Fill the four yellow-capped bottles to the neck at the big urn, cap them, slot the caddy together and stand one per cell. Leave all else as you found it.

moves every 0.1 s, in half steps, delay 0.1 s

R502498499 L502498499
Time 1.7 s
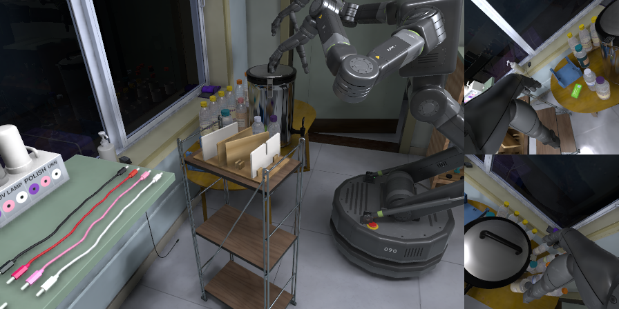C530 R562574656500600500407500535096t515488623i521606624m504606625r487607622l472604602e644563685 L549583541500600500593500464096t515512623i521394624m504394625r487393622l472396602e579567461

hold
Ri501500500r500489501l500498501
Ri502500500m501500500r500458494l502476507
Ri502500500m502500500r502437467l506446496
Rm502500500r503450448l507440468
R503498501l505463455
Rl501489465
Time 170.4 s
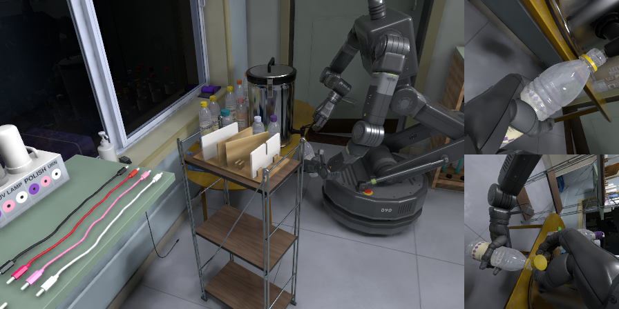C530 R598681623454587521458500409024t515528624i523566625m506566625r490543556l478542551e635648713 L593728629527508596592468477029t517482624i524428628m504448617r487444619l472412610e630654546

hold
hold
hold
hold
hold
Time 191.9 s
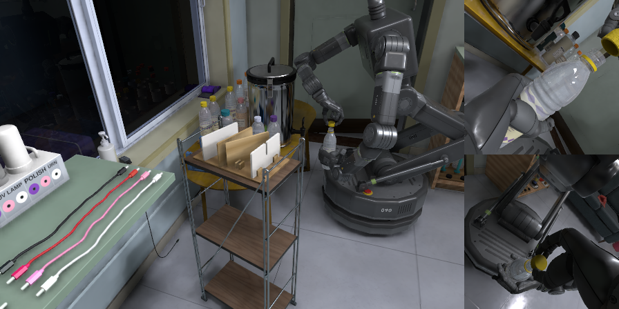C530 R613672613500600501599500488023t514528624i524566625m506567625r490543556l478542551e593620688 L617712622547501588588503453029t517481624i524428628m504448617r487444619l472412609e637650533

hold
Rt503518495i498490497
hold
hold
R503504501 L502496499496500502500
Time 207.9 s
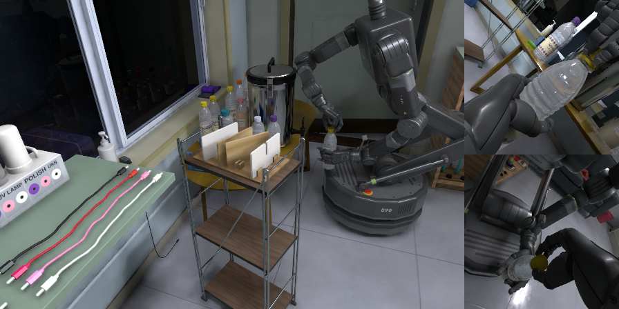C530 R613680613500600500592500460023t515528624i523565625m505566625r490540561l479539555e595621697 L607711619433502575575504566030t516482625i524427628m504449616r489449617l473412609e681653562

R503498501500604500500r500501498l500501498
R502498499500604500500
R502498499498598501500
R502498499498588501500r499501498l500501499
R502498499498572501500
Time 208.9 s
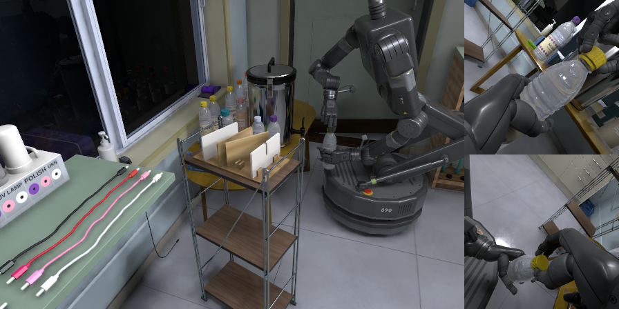C530 R614680613500600499475499403022t510529623i523564625m505567625r490543556l478542551e620639715 L607711620434502575575504566030t516482625i524426629m504449616r489450617l473412609e682653562

R500498500500540500500
R500498500500538500500t512531488m500482492
R500498500500540500500
R500500500503540501500t515531488
R500500500503536501500
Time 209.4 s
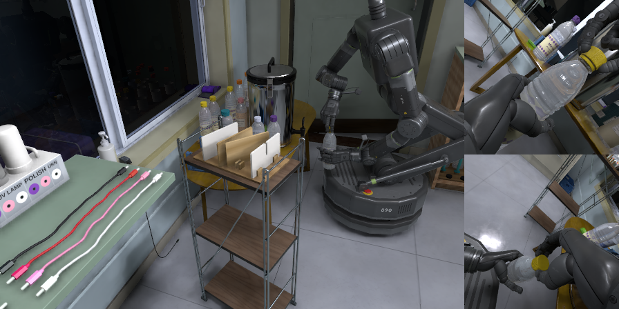C530 R613680613500600499449499414022t508529623i523563625m506568625r490543556l478542551e630646712 L607711620434503575575504566030t516482625i524426629m504449616r489450617l473412609e682653562

R500498500500526500500
R500498500500518500500t517532487
R500498500500514500500
R500498500501514502500t519532487
R501498502501516502500
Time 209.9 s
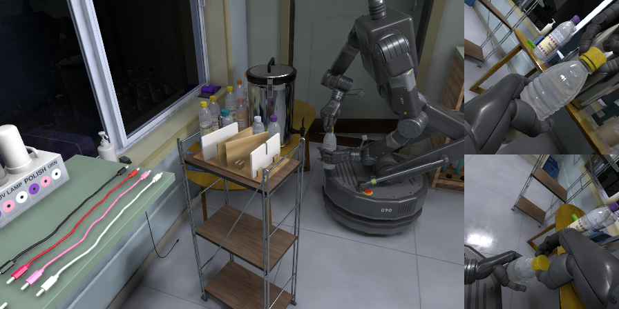C530 R613680613500600499430500428021t507529623i524563625m507568625r490543556l478542551e635650708 L607711620434503575575504566030t516482625i524426629m504449616r489450616l473412609e681653562

R502498499500516500500e508508489
R502498499500516500500t521532486m499481491
R500498500500498500500 L500498500499500498500
hold
Rt493519492i499491497m499484494
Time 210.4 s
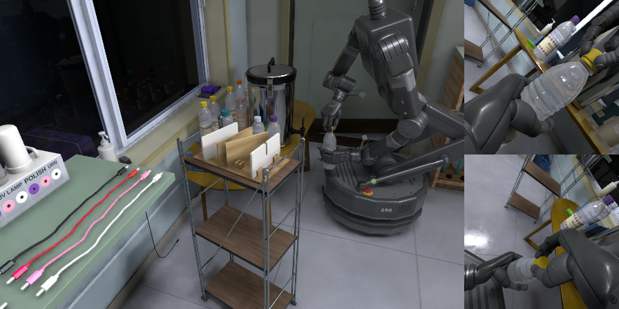C530 R614680613500600499425499434005t526541620i522557623m507564624r490543556l478542551e637652706 L607711620434503576576505565031t515483625i524427629m504449616r489450616l473411609e682653562

Rt491509497i500491497 Lt503492500i500499500m501503498
Rt492509497i500490497m499490496 Lm501504497
Rt494510496i499488496m499489496 Ll499501500
R504486503t494502500i499494498m499495498r500499502l500499501 Lt504491500i500501500
R504470503t491484506i500506501m500508501r500499504l500499503 Li500502500
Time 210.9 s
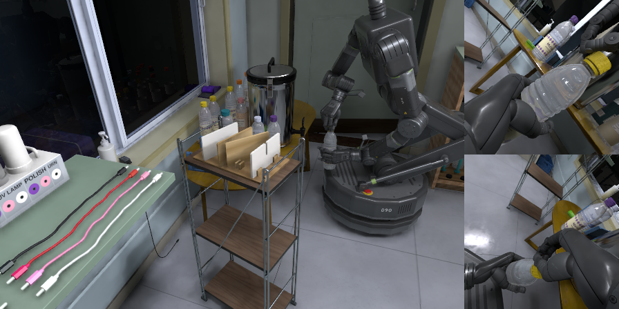C530 R613680613500600499426499433000t526551617i523557624m506557623r490543556l478542551e636651706 L608711620434504575575506565033t514485625i524427628m505450616r489450616l473410609e682653562

R504458503t489470507i501516501m500517502r500497507l501497506 L498498496
R501458502500498500500t490469506i501516501m501516501r500498507l501499505
R500470500500478500500t494477503r500499505 L500496500502500499500t501491500i500502500l500501500
R500486500500454500500t498491500r500501503l500500502 L499496503501500502500r500503498l501500500
R500496500501438502500t500498500m500501500r500500502l500500502 L497496504500502504500t500492500r500504498
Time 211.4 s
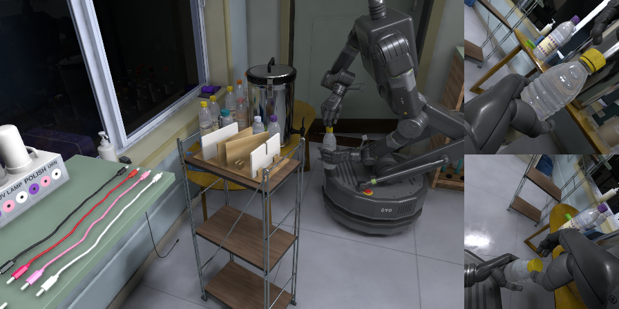C530 R614672613500600499429499429039t515520624i524574625m506575625r490540564l479540557e633650705 L607711619434503575575505566032t517485625i524427629m505450616r489452616l473415610e682653562

R499498503500436500500i500501500 L495496503500502504500l501497499
R500498500500456500500l500500501 L498496501499500503500l501499500
R500498500499480498500 L501496502
hold
Rl501500501
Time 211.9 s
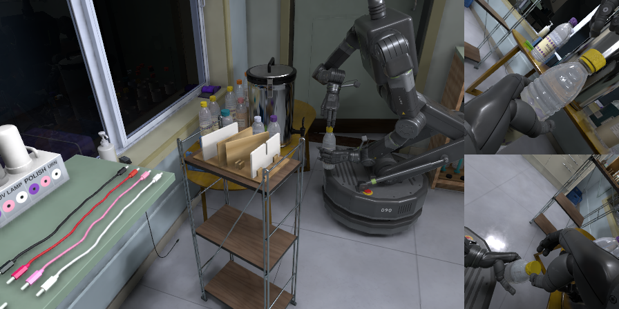C530 R613672613500600500463499407043t515518624i524575625m506576625r490540566l478539559e624643712 L607711620434500575575507566032t516485625i524427629m505450616r488452616l473414610e680654563

hold
L500496500502500504500
L499494498505500509500r501504498
L496494497506500511500
L497494499504500507500
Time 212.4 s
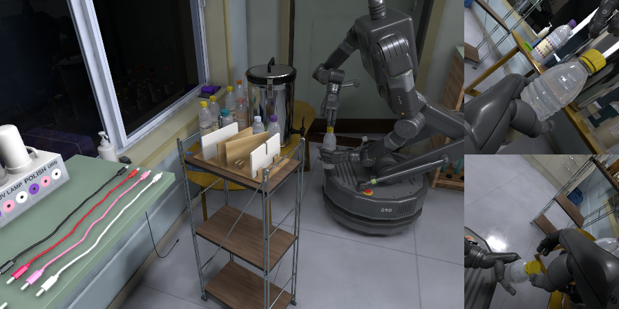C530 R613672613500600499463499407043t515518624i524575625m506576625r490540566l479539560e623643712 L607710620434497575575508566032t516485625i524427629m505450616r489452616l473414610e679655563

R501502502
R501510502
R500520500501500502500
R500526500
R502526499
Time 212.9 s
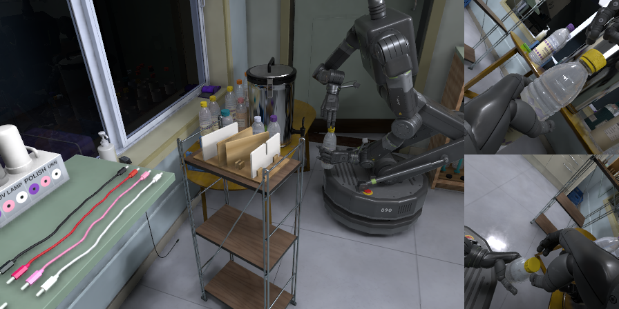C530 R613674613500600499463499407043t515518624i524575625m506576625r490540566l479539560e624643713 L606710620435493575575509566032t516485625i525427629m505450616r489452616l474414610e677655564

R501524502
R502518499
hold
hold
R500498500
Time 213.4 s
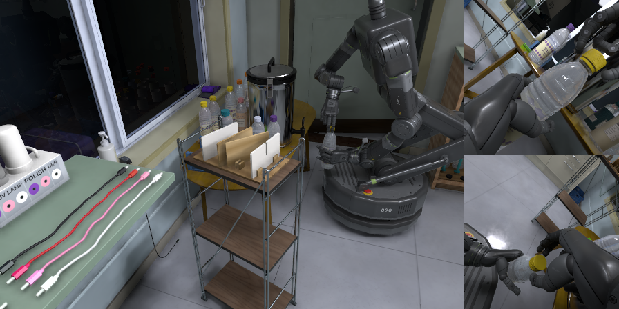C530 R613679613500600500462500407043t515518624i524575625m506576625r490540566l479539560e627644713 L606710620434493575575509566032t516485625i525427629m505450615r489452616l474414610e677655564

hold
Rt500502500i500498500m500498500
R500498500502500499500t500508500i500493500m500492500
Rt500512500i500488500m500488500
Rt500512500i500488500m500488500
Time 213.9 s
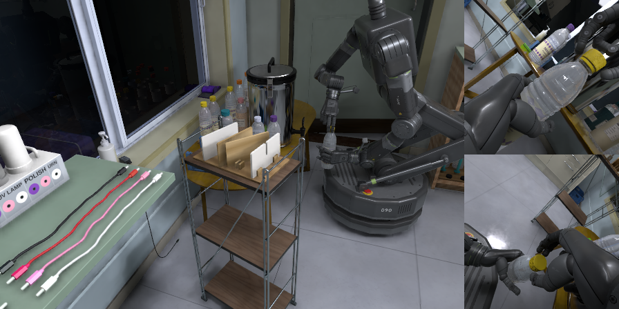C530 R613679613500600500463500407037t515521624i524573625m506573625r490540566l479539560e627644713 L606710620434493575575509566032t516485625i525427629m505450615r489452616l474414610e677655564

hold
Rt501511497i499497499m500497498r500500499l500500499 L500498500
Rt502524491i498492496m499492495r500500497l500500497
Rt504534486i497486494m499487493
Rt503531487m499486493r500500497l501500497
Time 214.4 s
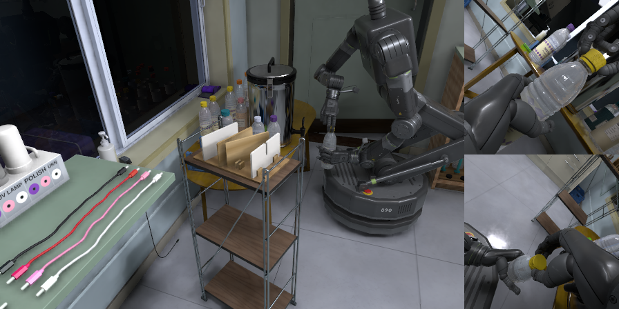C530 R613679613500600500462500407025t515527625i524566626m507566626r490540566l479539559e626644713 L606710620434493575575509566032t516485625i525427629m505450615r489452616l474414610e677655564

R502496499498510501500t503532487i498481494m500483493r500500497 Li500502500
R502496499498522501500r500500497l500500498
R502498499500530500500r500500497l500500498
R500498500500532500500e526518484
R500498500500532500500t506532487i496483495m498483493r500501497l500501498
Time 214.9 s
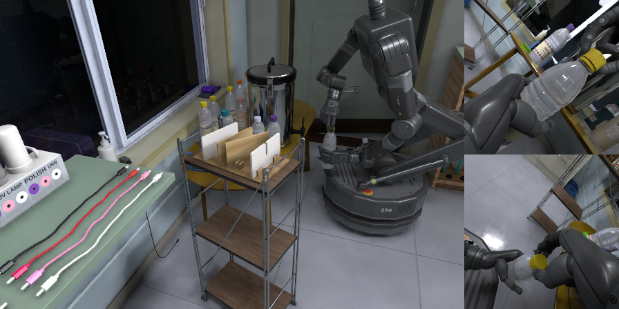C530 R614679613500600500452500412022t513528624i525565625m507566625r490540560l479540555e630647712 L606710620435493575575509566033t516485625i525426629m505450615r489452616l474414610e677655564

R500498500501530502500 Li500502500
R500498500501530502500
R500498500501532502500t511532487m499482492r499501499l500501498
R500498500500532500500t513533487i498485494
R500498500500532500500t515533487r500501499
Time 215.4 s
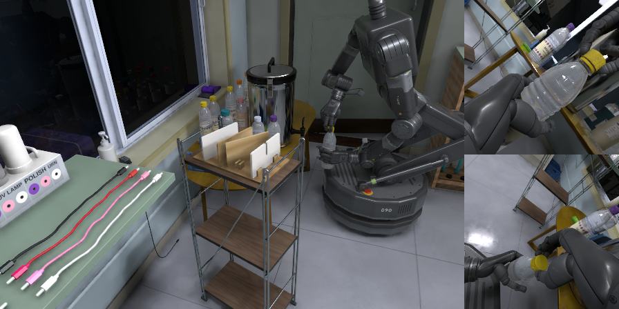C530 R613679613500600500431500427021t507529624i524563625m506567626r490541557l479541552e637651707 L606710620435494576575509565033t516485625i525426629m505450615r489452616l474414610e677655564

R500498500500526500500
R501498502502518499500t518533486m499481491r500501499
R500498500500496500500 L500496500499500498500
Rt520533486r499501499
hold
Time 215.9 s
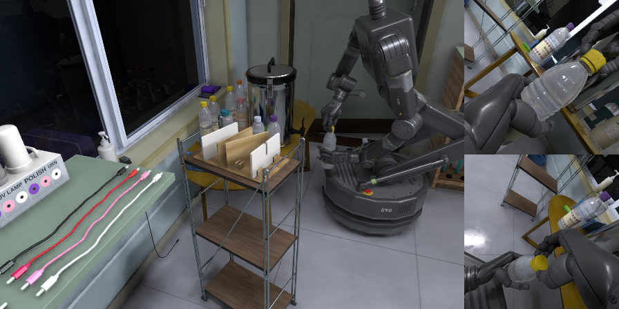C530 R614679613500600500421500438020t506529623i525562625m506566625r490542556l478541551e641654704 L606710620435494576576509565033t516485625i525426629m505450615r489452616l474414610e677655564

R502498499500500500500t520533486i495485495
hold
L500500500501498502500t500494500i500502500m500502498r500502499
Rt520534485i496484494m499481492 Lt500499500i500501500m500501500r500501500
Lt500501500i500499500m500499500r500499500l500499500
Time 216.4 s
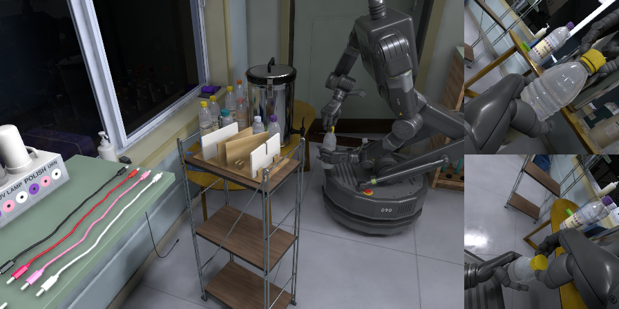C530 R613679613500600499424499435021t509529624i524564625m506566625r489543556l478541551e640653705 L606710620436494577576509564033t516485625i525425629m505450615r489452616l474414610e677655563

Rt520534485i497483494 Lt500501500i500499500m500498500r500498500l500498500
R500496500 Lt500499500i500499499m500497500r500498500l500498499
Rt504533486i497480493m500488494 Lt500501500i500499499m500497500r500497500l500497499
Rt500533486i497479492 Lt500503500i499496498m500487504r500490502l500493498
Rt498532486m501490495 Lt499507499i498491496m500479507r500473504l499489496
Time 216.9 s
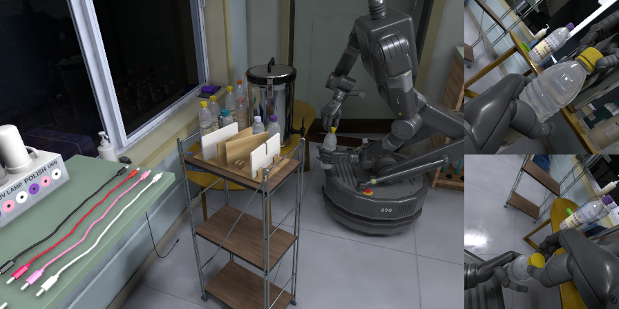C530 R613680613500600500424499435020t526529624i524567626m505561624r489543556l478541551e641653705 L606710620436493576576509565040t516490625i525422628m504448616r489450616l473412609e677655564

Rt497532486 Lt499512499i496486496m500474508r499463504l499487494
Rt496532486 Lt499518498i497486498m500476505r499470503
Rt495532487m500490495 Lt500521496i498487500m500476502r499481500
Lt500519495i500491502m500478501r499487500
Rt495532487 Lm500485500r500490500
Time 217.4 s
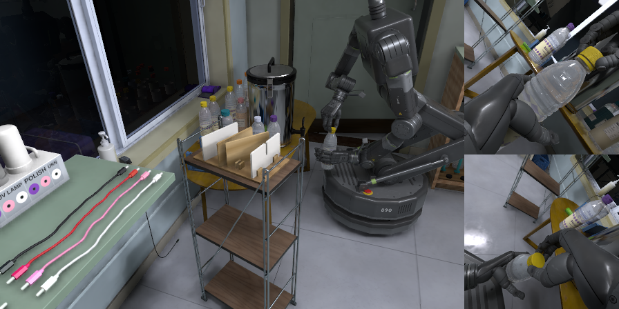C530 R613680613499600500423499436021t525529624i524567626m506561624r489543556l478541551e641653705 L606710620435493576575509565088t515510623i521404624m504412625r488408621l472396603e677655564

Lt500504498i500496500r500493500
Rt495532487 Lt501499500r500495500
Lt501496501m500499500
Lt501493502
Lt501492503
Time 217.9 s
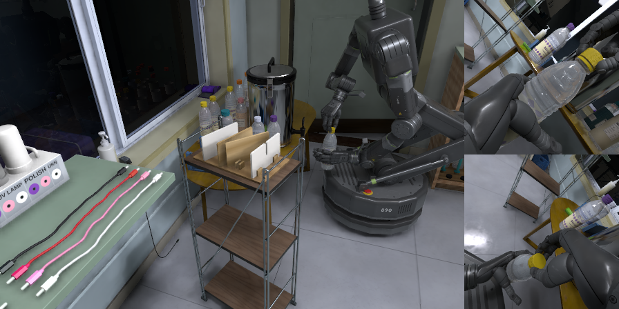C530 R613680613499600500423499436022t519528624i524566626m505563625r489543556l478541551e641653705 L606710620435493576575509565096t516520619i521396625m504397625r488396621l472396602e677655564

Ri497480493m500486494 Lt500494503
Lt499497502
hold
hold
hold
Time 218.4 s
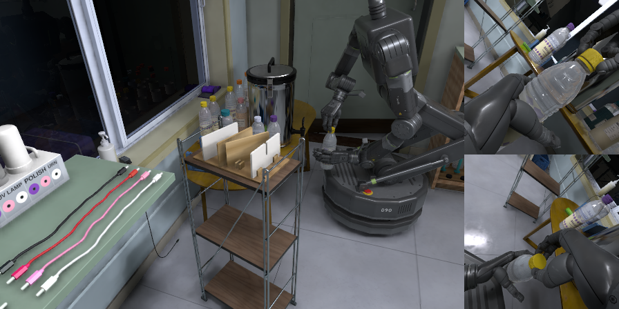C530 R613680613500600500423499436022t516529624i525566626m505564625r489543556l478541551e641653705 L606710620435493576575509565096t515512623i521396625m504397625r488396621l472396602e677655564

hold
Rt501532486
hold
hold
Ll500501501
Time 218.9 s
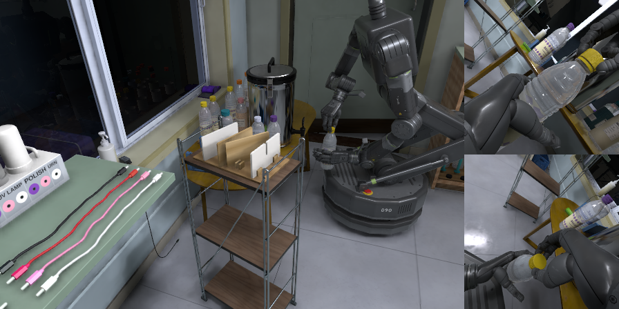C530 R613680613500600500423499436022t515528624i525566625m505564625r489543556l478541551e641653705 L606710620435493576575509565096t515512623i521396625m504397625r488396621l472396602e677655564

Lt500500499
hold
Lt500501500
hold
hold
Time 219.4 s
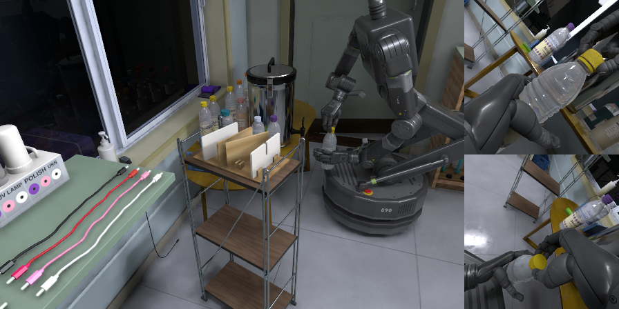C530 R613680613500600500423499436022t514528624i525565625m505564625r489543556l478541551e641653705 L606710620435493576575509565096t515512622i521396625m504397625r488396621l472397603e677655564

hold
Lt500499500
hold
L502498499
hold
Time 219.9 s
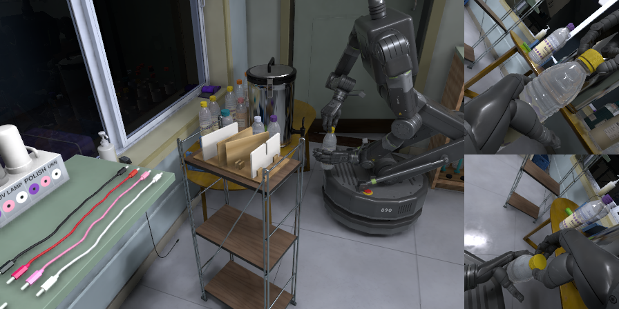C530 R613680613499600499423499436022t514528624i525565625m505564625r489543556l478541551e641653705 L606710620435493576575509565096t515512623i521396625m504397625r488396621l472397603e677655564

hold
L502498499
hold
L501498497
L501500497
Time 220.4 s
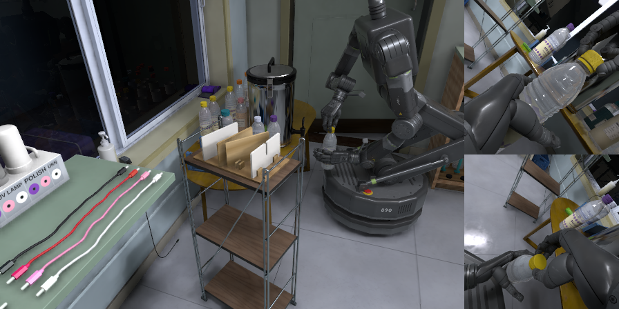C530 R613680613500600500423499436022t514528624i525565625m505564625r489543556l478541551e641653705 L607710620435493576575509565096t515512623i521396625m504397625r488396621l472397603e677655564

hold
L504500498
L504498498
L507498492
L516500483
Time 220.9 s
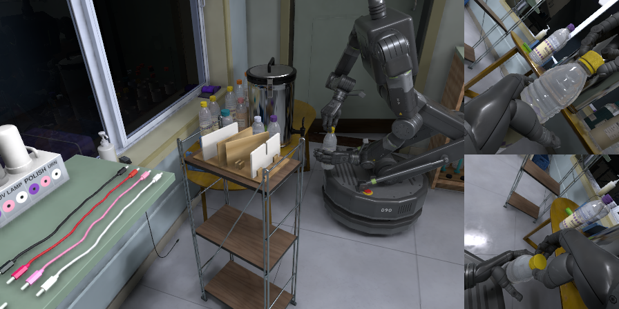C530 R613680613500600500423499436022t514528624i525565625m505565625r489543556l478541551e641653705 L607710619435493576575509565096t515512623i521396625m504397625r488396621l472397603e677655563

L525502471
L538502460499500498500t500499501
L545502453500498496500t500498501
Rt504532487i496480493m501485493 L550500449501498493500
L549500451502496490500
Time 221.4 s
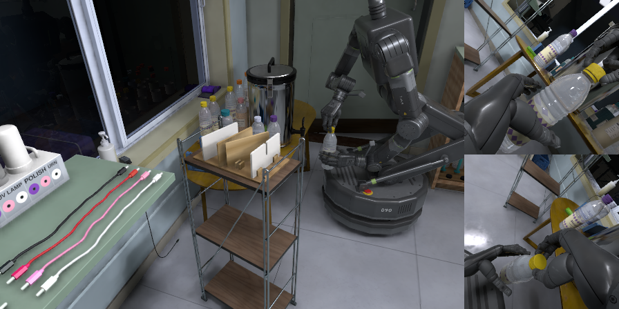C530 R613680613500600500423499436022t514528624i525565625m505565625r489543556l478541551e641653705 L613711613435494576576509565096t515512623i521396625m504397625r488396621l472397603e681653558

L546500455502496487500
L537498467502496487500
L522498482
hold
hold
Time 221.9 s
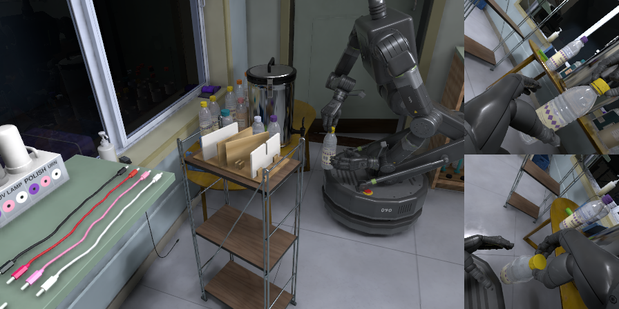C530 R614680613500600500423499436022t514528624i524565626m507565625r489543556l478541551e641653705 L623711602433499574574501567096t515510624i521396625m504397625r488396621l472397603e689648552

Rt505532486i496480492
hold
B502501505
B505504518
B510508534
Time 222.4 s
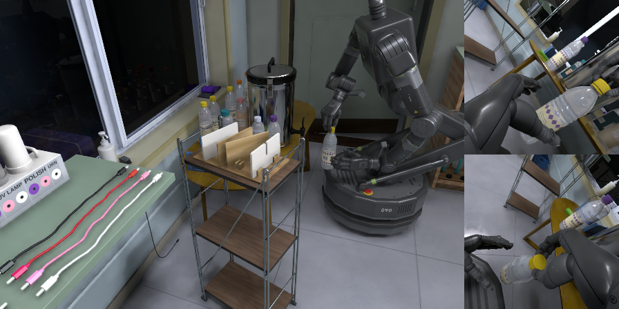C530 R613680613499600500424499436022t515528624i523565625m507564625r489543556l478541551e640653705 L623711602432499574574501568096t515510624i521396625m504397625r488396621l472397603e689648552

B515512549
B518515559
B520517567
B521517571
B521517571
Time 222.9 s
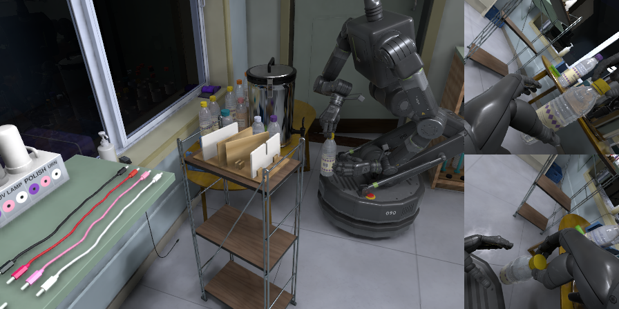C530 R609680598500600499434499424022t515528624i523565625m507564625r489543556l478541551e618653690 L620711588422499562562501578096t515510624i521396625m504397625r488396621l472397603e694648548

B519516567
B517514558
B514511546
B510508531
B505504516
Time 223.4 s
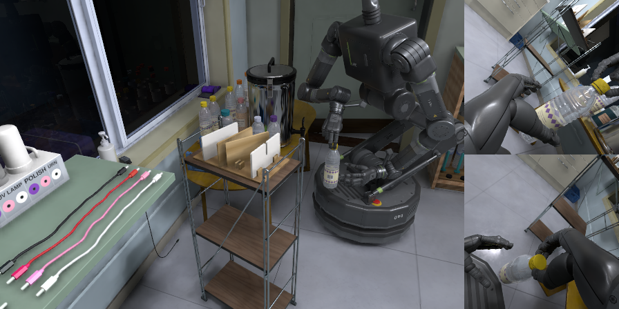C530 R606680571500600500456500410022t515528624i523565625m507564625r489543556l478541551e594653667 L619711565409499540540501591096t515510624i521396625m504397625r488396621l472397603e700648546

hold
L501498502500500500500
hold
hold
hold
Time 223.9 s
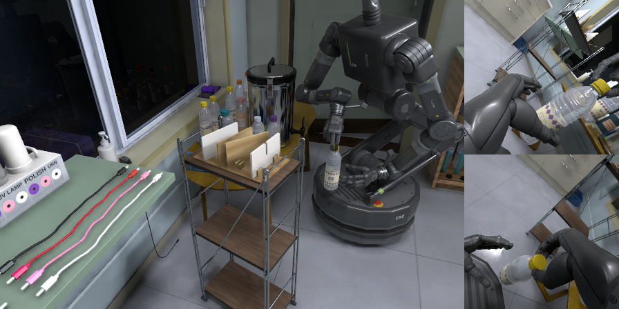C530 R606680569500600499458499409022t515528624i523565625m507564625r489543556l478541551e591653663 L620711563407499538538501593096t515510624i521396625m504397625r488396621l472397603e701648546

L500496500
R498484501e531494506 L497486499e503488505
R497466499499500503500e557480513 L495468498499500503500e504472512
R499446498e568464514 L496450500e506456515
R500434500e563454507 L500442500e514448513
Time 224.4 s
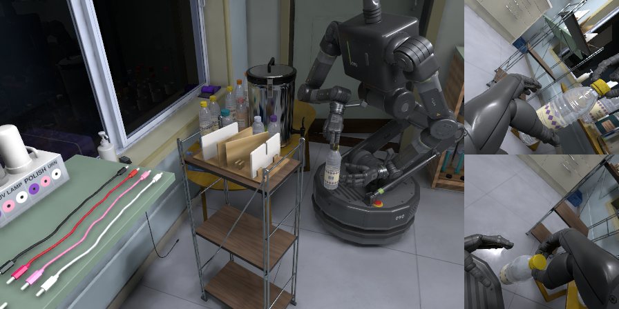C530 R606677569499600499458499409022t515528624i523565625m507564625r489543556l478541551e596652664 L619708562407499538538501593096t515510624i521396625m504397625r488396621l472397603e701646546

R500434500e554452503 L500440500e517446511
R498442501e543450504 L498446501e510450510
R500450500e537450505 L501452502e506452511
R500454500e535450506 L500456500e504454512
R501454502e536450504 L500456500e506454511
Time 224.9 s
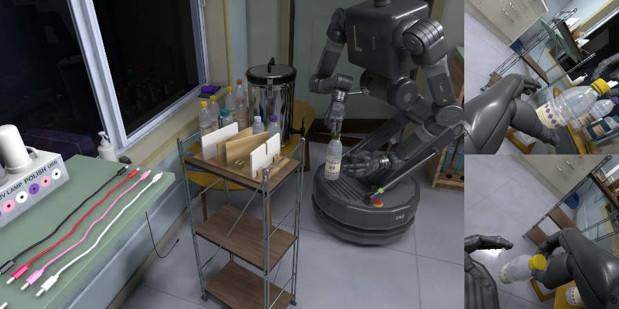C530 R606663569499600499458499409022t515528624i523565625m507564625r489543556l478541551e609640666 L619695563407498538538501593096t515510624i521396625m504397625r488396621l472397603e704633549

R500454500e538452503 L503458501e506454511
R500460500e540454504 L504464503501500497500e500456513
R500476500501500497500e540464504 L504478503e495468512
Re530482502 L501492502e493484508
R499498503
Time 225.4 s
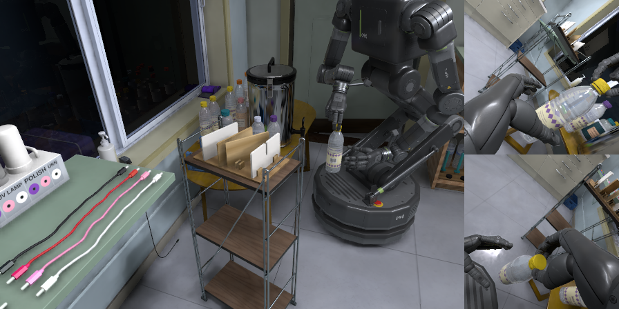C530 R606654569499600499458499409022t515528624i523565625m507564625r489543556l478541551e618629666 L620686563407499538538500593096t515510624i521396625m504397625r488396621l472397603e705623552

R498496501
hold
Rt504533487i498481493m499486494
R497494504500498500500
R488492520500492500500
